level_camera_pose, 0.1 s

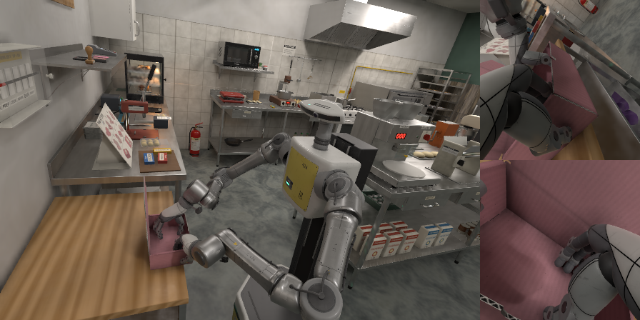R -206 767 867, 0 100 -1, -95 -1 -33, 58, tips 12 12 133, 25 87 135, 6 87 135, -12 89 131. L -125 752 728, -40 91 10, 32 24 -92, 17, tips 17 -38 133, 24 -71 136, 6 -71 135, -11 -71 131. Base. Camera 785, 5 40 91, 99 -13 0
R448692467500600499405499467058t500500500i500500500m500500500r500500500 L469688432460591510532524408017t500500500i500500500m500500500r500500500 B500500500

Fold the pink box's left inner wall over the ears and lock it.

R449695467500600500405500467058t500502500i500501500m500501500 L468688432460591510532524408002t503469486i498522492m500511496r500506498
